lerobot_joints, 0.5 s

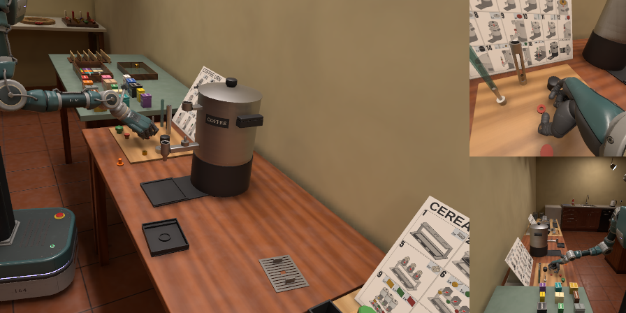R joints 3 20 -28 90 -2 -42 74, 528 -89 34, 23 45 -87, 89 -46 0, 20, tips 16 23 106, 17 71 107, 7 44 75, -10 40 66, -22 39 60. Torso joints 809. Base. Camera 448 -1479 656, 29 85 -45, 96 -27 12
{"j1.pos": 3.4, "j2.pos": 19.9, "j3.pos": -27.8, "j4.pos": 90.2, "j5.pos": -2.2, "j6.pos": -41.7, "j7.pos": 74.3, "grip.pos": 20, "thumb_x.pos": 16.4, "thumb_y.pos": 22.7, "thumb_z.pos": 106.3, "index_x.pos": 17.1, "index_y.pos": 70.9, "index_z.pos": 107.3, "middle_x.pos": 6.5, "middle_y.pos": 43.8, "middle_z.pos": 74.7, "ring_x.pos": -10.2, "ring_y.pos": 39.9, "ring_z.pos": 66.4, "little_x.pos": -21.7, "little_y.pos": 39.0, "little_z.pos": 59.6, "t1.pos": 809.3, "forward.pos": 0.0, "left.pos": 0.0, "turn_left.pos": 0.0}

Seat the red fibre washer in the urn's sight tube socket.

{"j1.pos": 4.4, "j2.pos": 17.5, "j3.pos": -28.1, "j4.pos": 86.4, "j5.pos": -4.2, "j6.pos": -39.9, "j7.pos": 74.5, "grip.pos": 21, "thumb_x.pos": 16.5, "thumb_y.pos": 22.7, "thumb_z.pos": 106.3, "index_x.pos": 17.1, "index_y.pos": 71.0, "index_z.pos": 107.4, "middle_x.pos": 6.5, "middle_y.pos": 43.8, "middle_z.pos": 74.9, "ring_x.pos": -10.3, "ring_y.pos": 40.0, "ring_z.pos": 66.7, "little_x.pos": -21.1, "little_y.pos": 39.2, "little_z.pos": 60.3, "t1.pos": 809.3, "forward.pos": 0.0, "left.pos": 0.1, "turn_left.pos": 0.0}
